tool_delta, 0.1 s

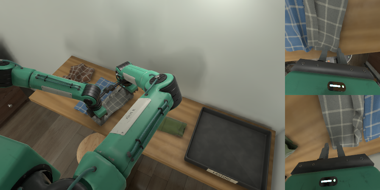R -72 891 661, 5 100 3, -73 1 68, 26. L -221 892 509, 1 100 0, 73 -1 -69, 31. Base. Camera 927, 0 80 60, 100 0 0

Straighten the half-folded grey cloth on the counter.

R501501511 L500500510500500500500 B500500500
